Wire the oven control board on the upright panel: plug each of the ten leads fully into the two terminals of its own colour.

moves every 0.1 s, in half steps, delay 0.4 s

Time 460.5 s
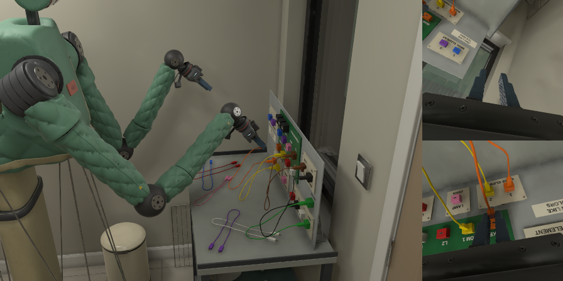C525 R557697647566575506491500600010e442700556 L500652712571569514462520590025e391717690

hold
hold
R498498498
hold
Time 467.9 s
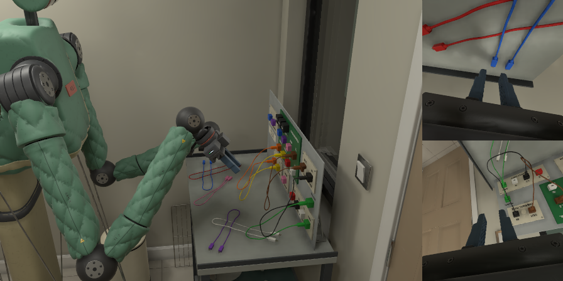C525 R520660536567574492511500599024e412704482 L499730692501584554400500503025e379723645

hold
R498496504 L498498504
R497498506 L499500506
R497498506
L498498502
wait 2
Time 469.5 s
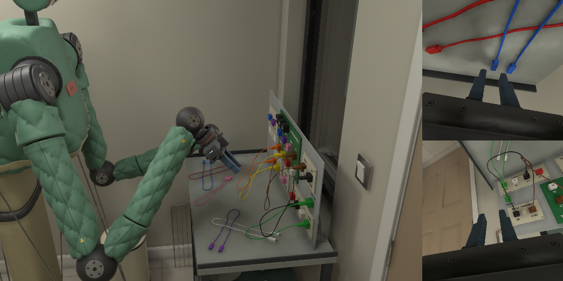C525 R520660536566574492512500599024e412704482 L499735695501584554400500503025e378723646

hold
hold
L500498502500500500476
hold
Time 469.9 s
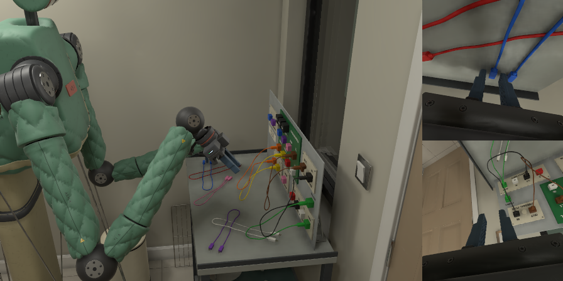C525 R520660536567574492512500599024e412704482 L499740696501584555400500502025e377723646

hold
hold
hold
hold
L498488502
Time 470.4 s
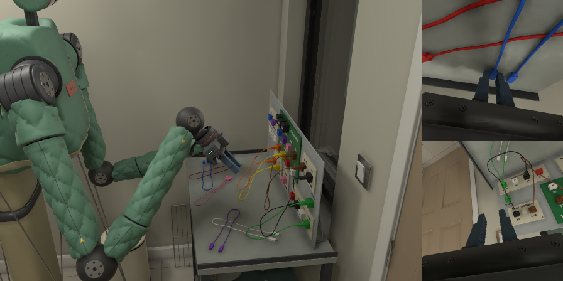C525 R520660536566574492512500599024e412704482 L499740696501584555400500502011e377723646

L498474502
L498450500e519496508
L498430500e527496508
L502406502500502500500e537494509
L508394501500510500500e549488488
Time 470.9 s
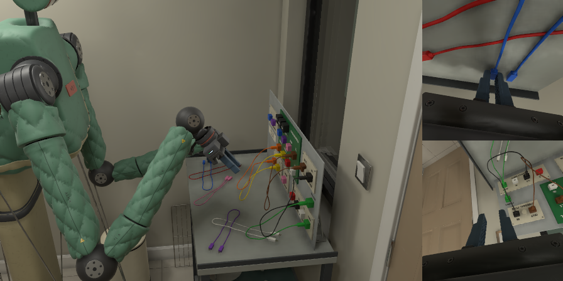C525 R520660536567574492512500599024e412704482 L499739696501584555400500503011e377723646

L528388498500528500500e554486485
L547398494500548500500e551488512
L559414491502560500500e542492548
L567426492502568498500e541492564
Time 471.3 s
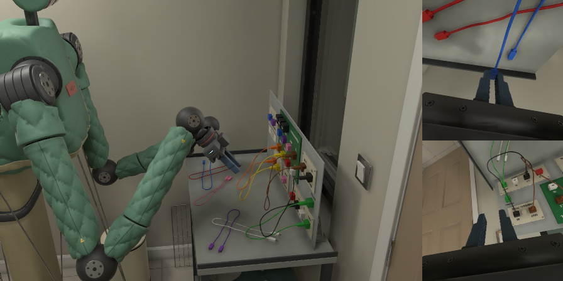C525 R520660536566574492512500599024e412704482 L499725696502584555400500503011e381723648

L569432490500570498500e540490566
L567432488498570498500e546486566
L568432484500572498500
L568432482500572498500
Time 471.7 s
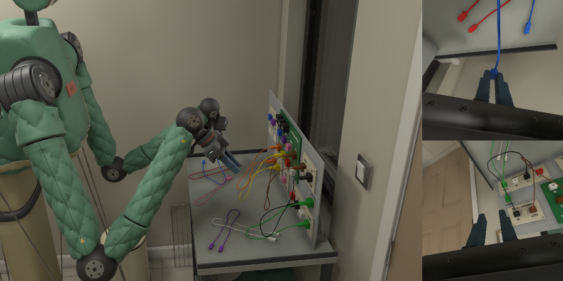C525 R520660536566574492512500599024e412704482 L508703694518584552406499534011e390721650

L568432482500572498500
L570440484498568498500e564464572
L585458489498560498500e568458578
L595486496498544498500e568458554
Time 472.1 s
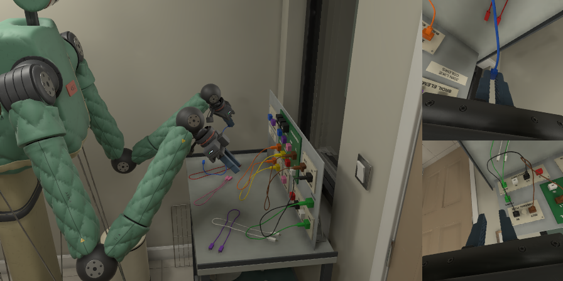C525 R520660537566574492512500599024e412704482 L524689691542583536436499577011e399718664

L590506502498524498500e560464525
L572516504
L550512504
L528502502500500500500
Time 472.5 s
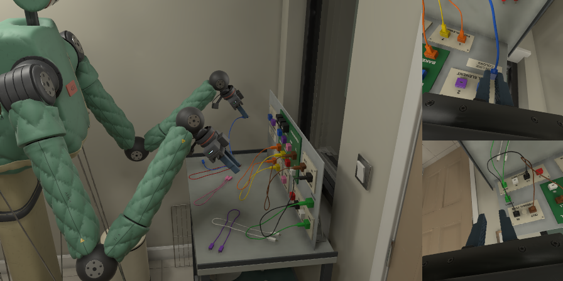C525 R520660536567574492512500599024e412704482 L543677687556583509484499599011e412711680

L512498503
hold
hold
hold
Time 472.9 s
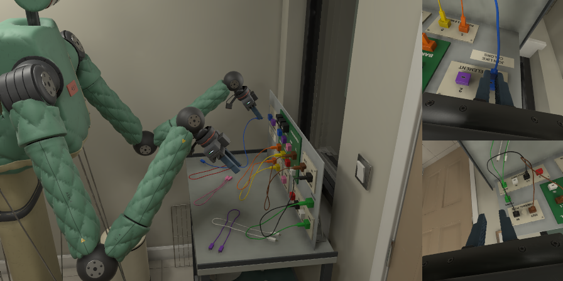C525 R520660537566574492512500599024e412704482 L557680688557582505491500600011e421705683

hold
hold
hold
hold
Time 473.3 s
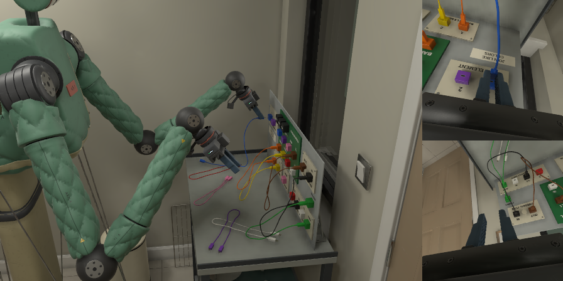C525 R519660536567574492512500599024e412704482 L558680688556582505491500600011e422704683

hold
L502498504500500502500
L505498506499500506500
L508498505
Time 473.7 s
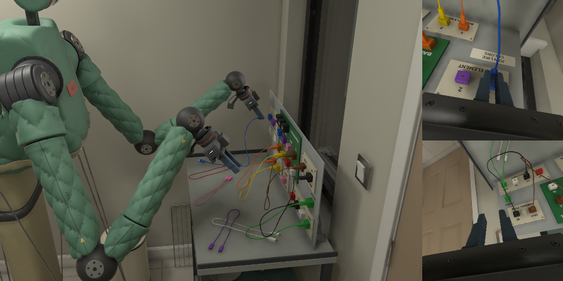C525 R520660536566574492512500599024e412704482 L558680688556582505491500600011e422704683

L508498503
L508500503
L508500505
L508498505500500498500
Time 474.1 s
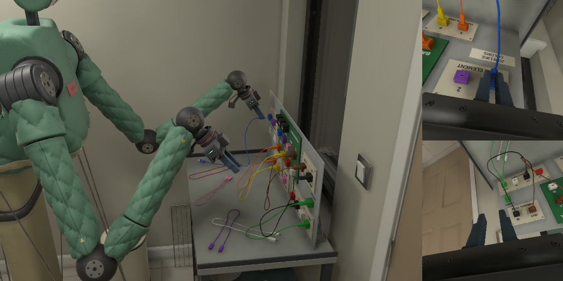C525 R520660536567574492512500599024e412704482 L560680689554584505491500600011e424703683

L512498503500500496500
L518496504
L526496504
L532496507499500492500
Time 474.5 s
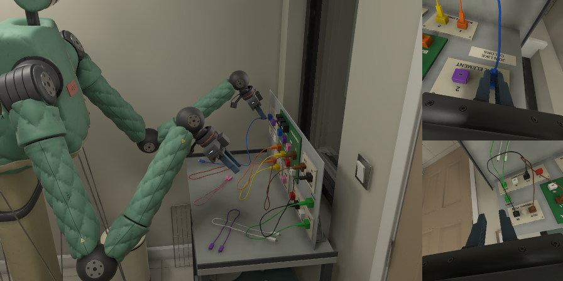C525 R519660536567574492512500599024e412704482 L561680689554584505491500600011e425702684

L538498507
L538498507
hold
L522504506501498490500
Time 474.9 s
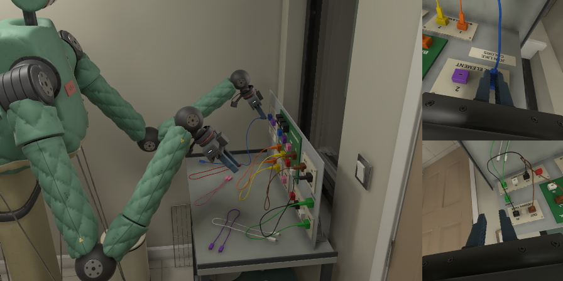C525 R519659537567574492512500599024e412704482 L561680689552586505491500600011e427701684

L510506503501498492500
L506506503
L502506502500500496500
hold
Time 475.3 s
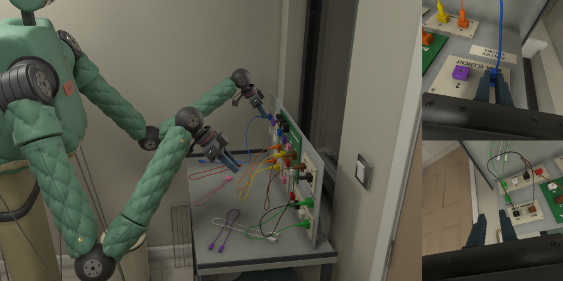C525 R519660536567574492512500599024e412704483 L563679689552585504491501600011e429700684

hold
hold
hold
hold
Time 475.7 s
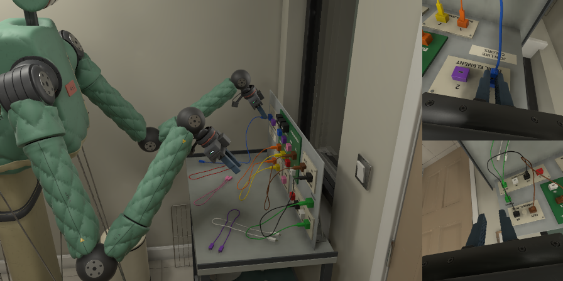C525 R520660536566574492512500599024e412704483 L563680689553585505491500600011e428701683

hold
hold
hold
hold
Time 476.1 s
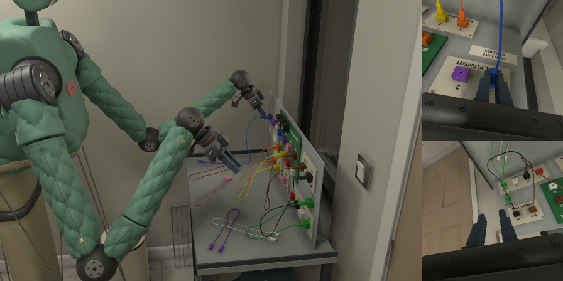C525 R520660536566574492512500599024e412704482 L563680689553585505491500600011e427701683

hold
hold
L502498502
hold
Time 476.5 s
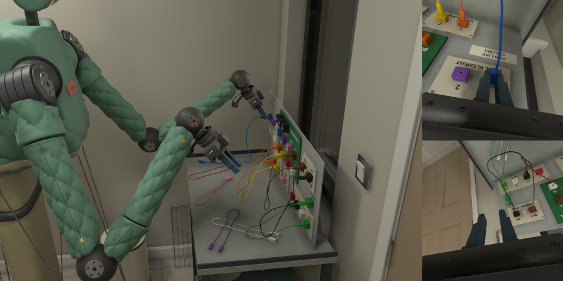C525 R520660536567574492512500599024e412704482 L563680689553584505491500600011e427701683

L496498502
L492498501
L484498501
L476496500
L464496499
L456496498
L456498498
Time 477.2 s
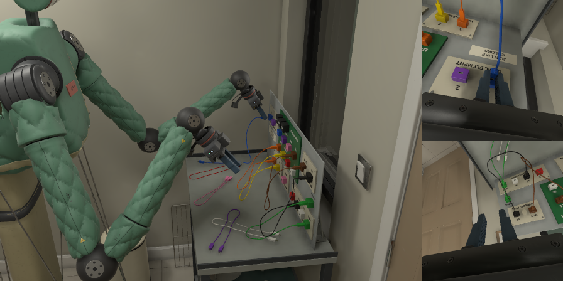C525 R520660536566574492512500599024e412704482 L562680689554584505490500600011e426702683

L464498499
L480500498
hold
hold
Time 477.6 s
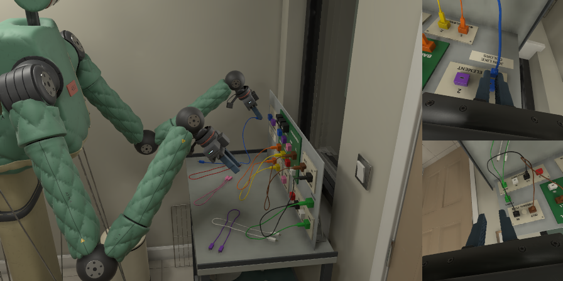C525 R520660536567574492512500599024e412704482 L556680688554584505490500600011e421705684

L498496502
hold
hold
hold
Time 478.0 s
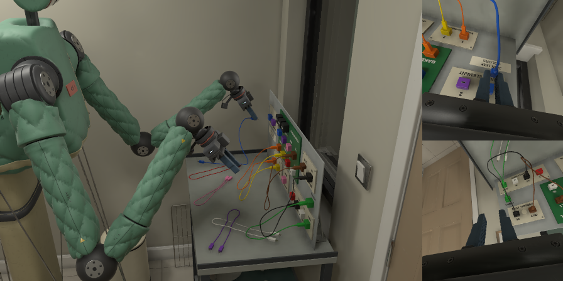C525 R520660536567574492512500599024e412704482 L551680688554584505490500600011e418707684

L496496502
hold
hold
hold
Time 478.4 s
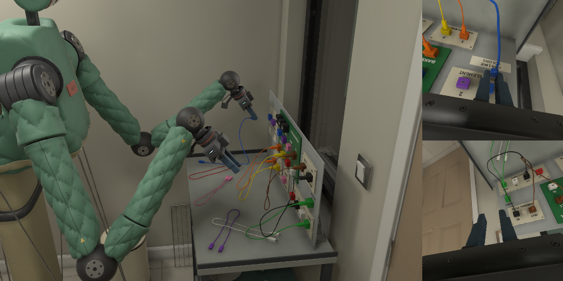C525 R520660536566574492512500599024e412704482 L551680688554584505490500600011e418707684

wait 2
L502496502501500494500
L506496503501500486500
L512498501502500472500
L520498500503500464500
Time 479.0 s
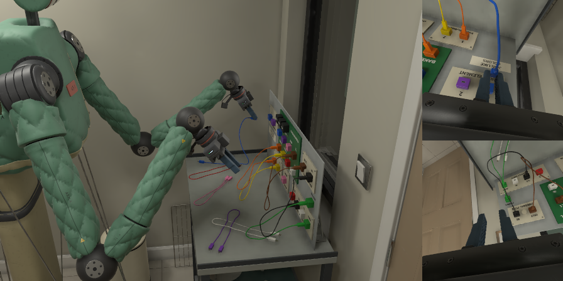C525 R520660536566574492512500599024e412704482 L551680688554584505490500600011e418707684

L526496502503500468500
L528494502502500480500
L524496504
L514498503
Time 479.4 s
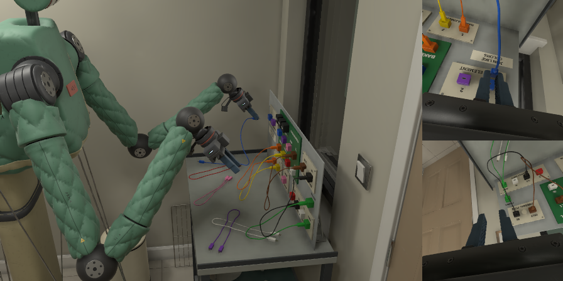C525 R520660536566574492512500599024e412704482 L553680688562578506490500600011e415709683

L504498502
hold
hold
hold
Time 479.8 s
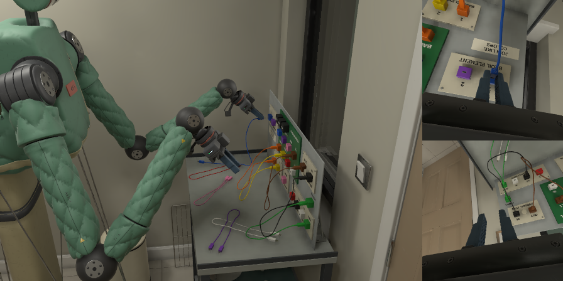C525 R520660536566574492512500599024e412704482 L559680688574567507491500600011e412711682

L502496504500500498500
L507494507
L509494507
L510496505500502500500
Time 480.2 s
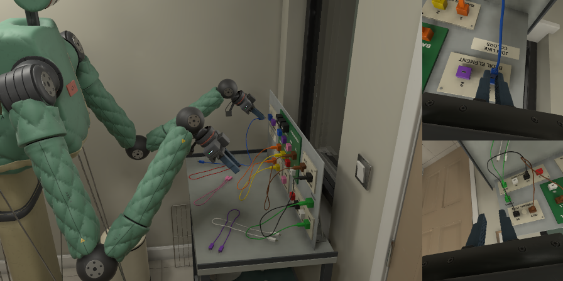C525 R520660536567574492512500599024e412704482 L559680688574567507491500600011e412710682

L508500503
L508500503500500498500
L508498503
L510498503
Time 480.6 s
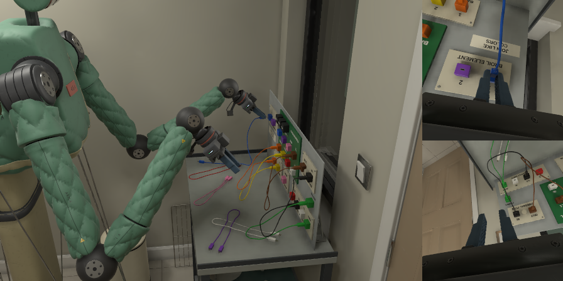C525 R520660536566574492512500599024e412704482 L561679689574566507491500600011e413710682

hold
hold
hold
hold
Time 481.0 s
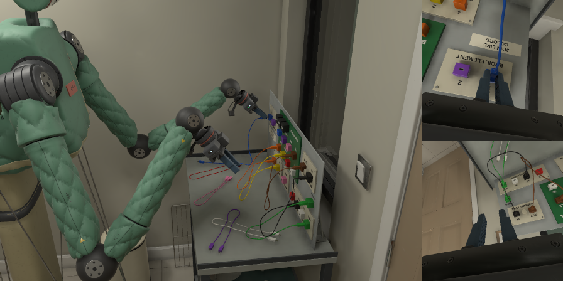C525 R519660536567574492512500599024e412704482 L563679689575566507491500600011e414709683

L510496503
L514496503
L518496504500500496500
L522498504
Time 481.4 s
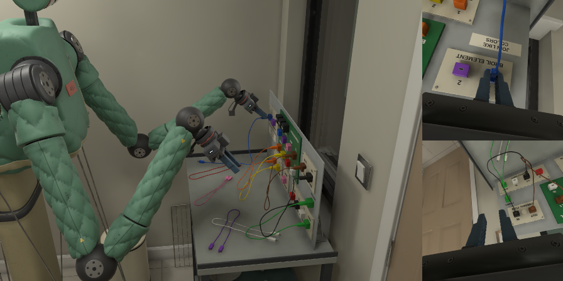C525 R520660536567574492512500599024e412704482 L563679689574567507491500600011e415709683

L526498504501500492500
L526498504
L524498504
hold
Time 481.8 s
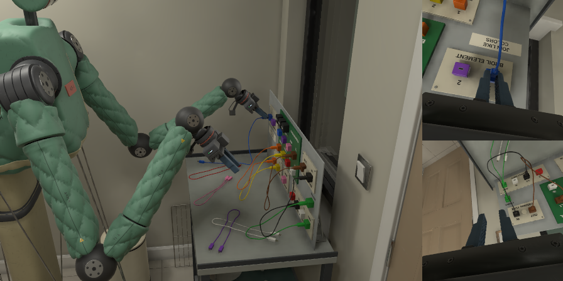C525 R519660536567574492512500599024e412704482 L564679689574567506491500600011e416708683

L516498503500500496500
L506496503
L502496502500500498500
L498496502
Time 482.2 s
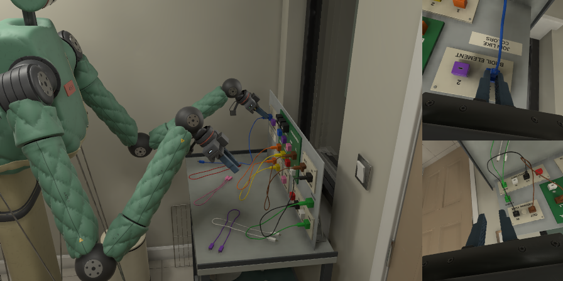C525 R519660536567574492512500599024e412704483 L564679689574567507491500600011e417708683

L498496500
hold
L498496500
hold
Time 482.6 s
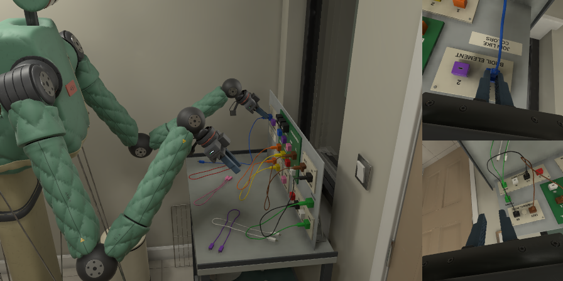C525 R520660537566574492512500599024e412704483 L564679689574567507491500600011e416708683

L498496500500500500510
hold
hold
hold
hold
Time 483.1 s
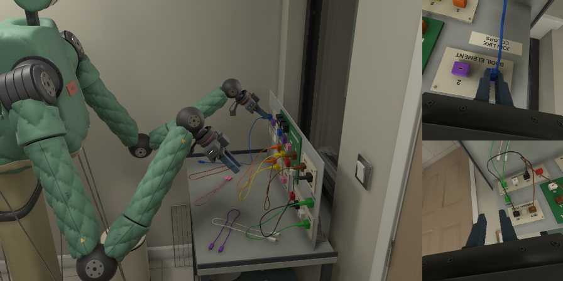C525 R520660536566574492512500599024e412704482 L564679689574566507491500600011e416708683

hold
L496498502500500502500
L494498501499500514500
L492498501498500528500
L490498501497500534500
L488498501495500534500
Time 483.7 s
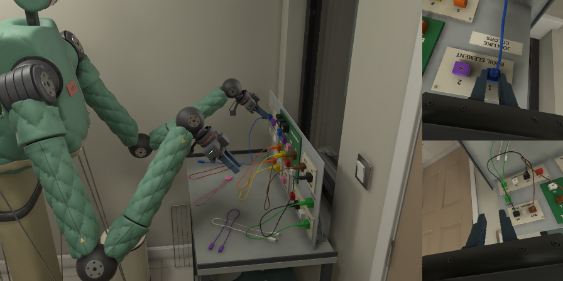C525 R520660536567574492512500599024e412704482 L564679689574567507491500600021e416708683

L492498501496500522500
L494496501499500508500
hold
hold
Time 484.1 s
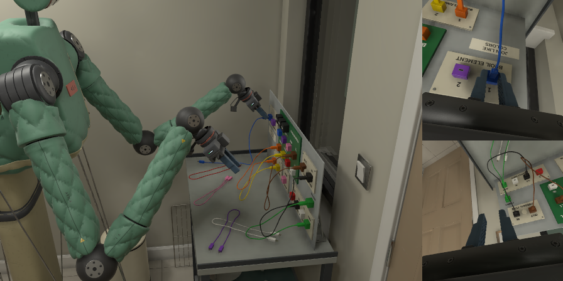C525 R520660536567574492512500599024e412704482 L563679689562578506491500600021e422704684

L498496502500500500480
hold
hold
hold
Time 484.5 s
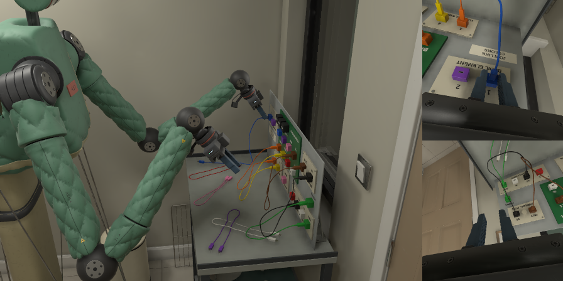C525 R520660536566574492512500599024e412704482 L562680689554584505491500600021e426702684

hold
hold
hold
hold
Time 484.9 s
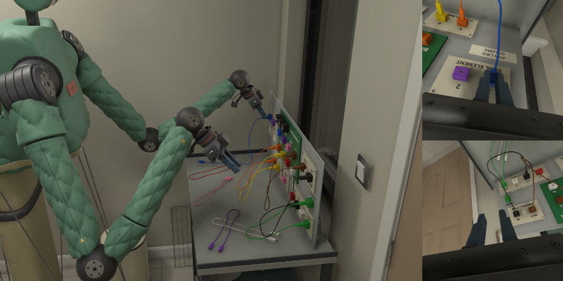C525 R520660536566574492512500599024e412704482 L562679689554584505491500600011e426702684

hold
hold
L500498502
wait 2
L504500502500500498500
L508500503
L514500503500500496500
L522500504
L528500504501500494500
L532500505
L532500505499500490500
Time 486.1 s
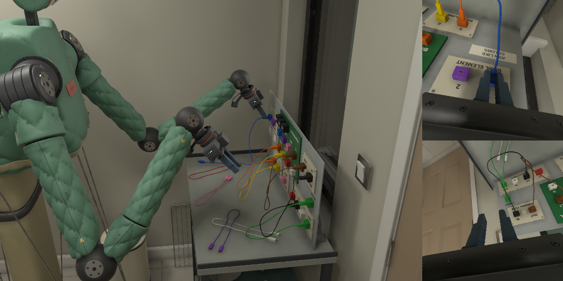C525 R519660536567574492512500599024e412704482 L562679689554584505491500600011e427701684

hold
L512500503501500492500
L500500502501500494500
L492500501
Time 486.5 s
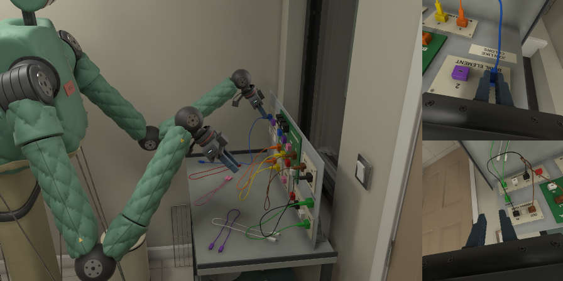C525 R519659537567574492512500599024e412704483 L563679689553585505491500600011e428700684

L488500499500500498500
L488500499
hold
hold
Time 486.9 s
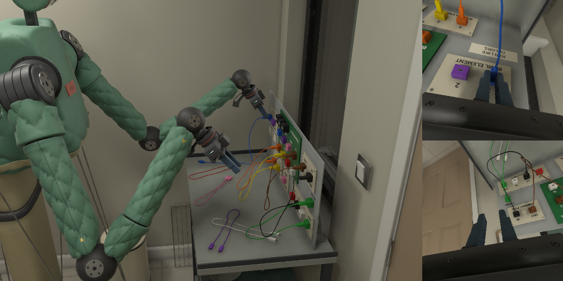C525 R520660537566574492512500599024e412704483 L564679689554584505491500600011e428700684

hold
L496496502500500500500
hold
hold
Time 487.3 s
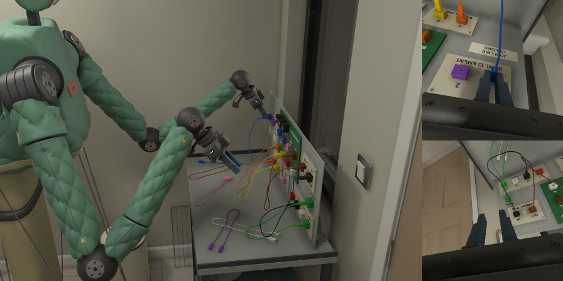C525 R520660536566574492512500599024e412704482 L564679689555583505491499600011e427702684

L494496501
L498498502500500500500
hold
hold
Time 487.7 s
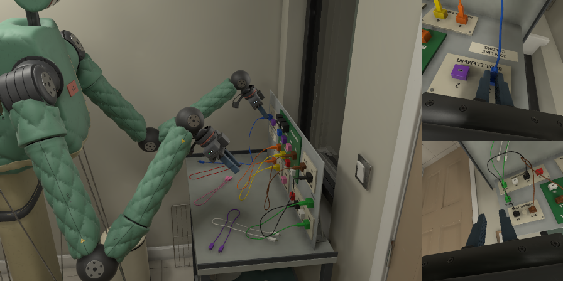C525 R519660536567574492512500599024e412705482 L564679689556583505491499600011e426702684

hold
R498498504 L498498502500500500514
R497500514500494500500
R495506530500486500500
R491514555500472502500
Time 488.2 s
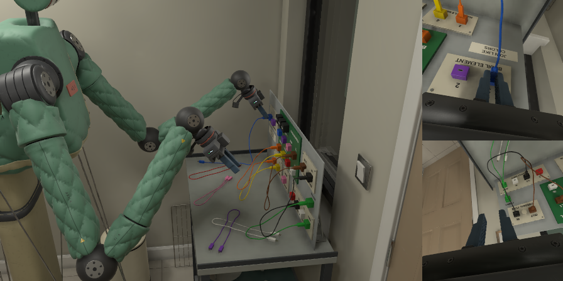C525 R519660536567574492512500599024e412704482 L564679689556583506491499600011e426702684

R487522581500460502500 L494496501
R485532609500448502500 L482492500498500502500
R481538627500438504500 L466486499
R476540636500432504500 L448474499
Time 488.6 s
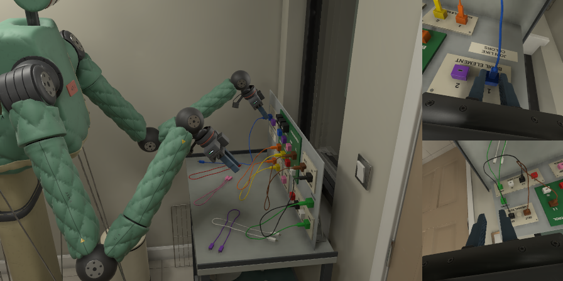C525 R519661541567574497505500600024e411705482 L564680689556583506491499600025e426702684

R474540634500432502500 L434462500498498500500
R474540632498432502500 L423442509494494495500
R474542632498432502500 L416422519493492489500
R475540630498432504500e549494538 L423408533489488483500
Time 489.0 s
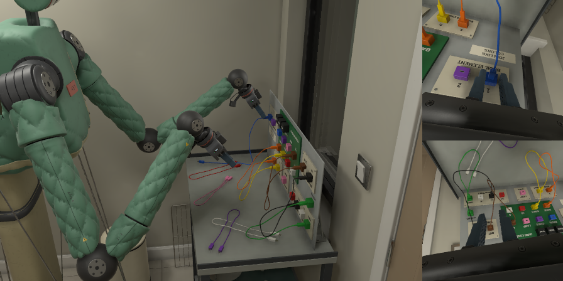C525 R516669565561576523465500594024e411705484 L559678689555583505491500600025e425702685

R473540630498432504500e554494549 L434398542486484479500
R473542632498432502500e560490553 L440394549486484477500
R473542630498430502500e565486560 L439392551486484475500
R471540626498430502500e568484570 L439392551486484475500
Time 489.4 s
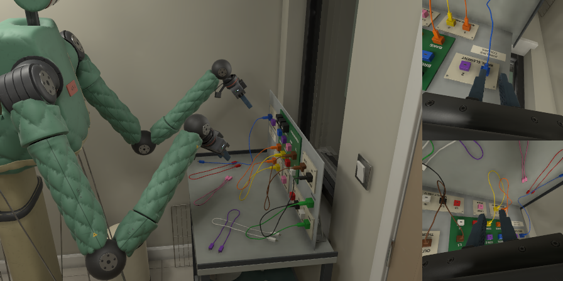C525 R511679593541578547424501565024e417704487 L543664692560580504487505599025e419706686

R469540626498432500500e570482578 L439390551488486473500
R467540622496434500500e567480586 L442394549492488473500
R464540619496432500500e566476594 L444398547492488475500
R460538615498434500500e562474598 L450412542494488479500
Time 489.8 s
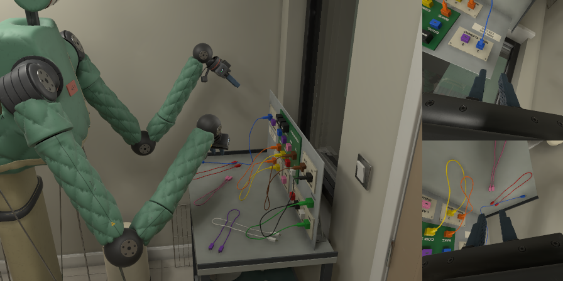C525 R506688621512580559402500520024e428703498 L530642702573569504477519596025e418706685

R456538611498436498500e555474603 L459426533496492482500
R451538608496436498500e551470611 L472448522497494488500
R448540610498434498500e546466620 L481464510499496492500
R454540608498434498500e543458628 L490482503
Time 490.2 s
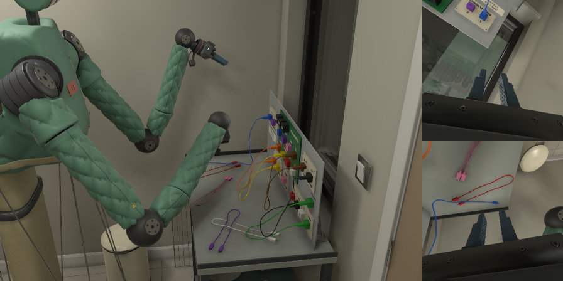C525 R500697644486581557403500476024e442699516 L519622712583556507473529592025e422704686

R465540605498436496500e541450634
R483548603498440496500e536442642
R504560593498446496500
R521566562500462496500
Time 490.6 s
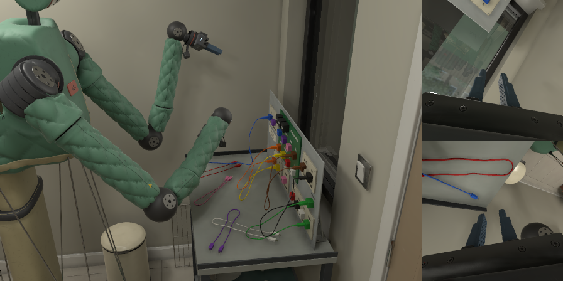C525 R488708672459582539430500428024e453693539 L513611718588547510472534590025e426701688

R529564533500480498500
R524552506
R510532499
R500514496
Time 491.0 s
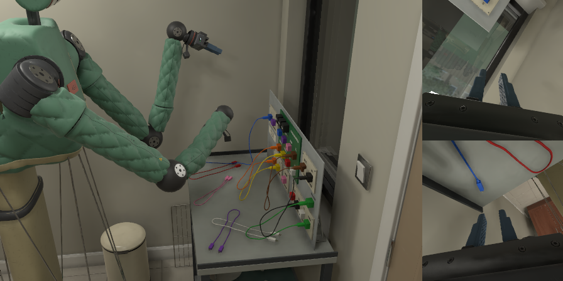C525 R487720694448584518467499406024e460682567 L513611718588547510472534590025e426701688

hold
hold
L498496500
L498496498
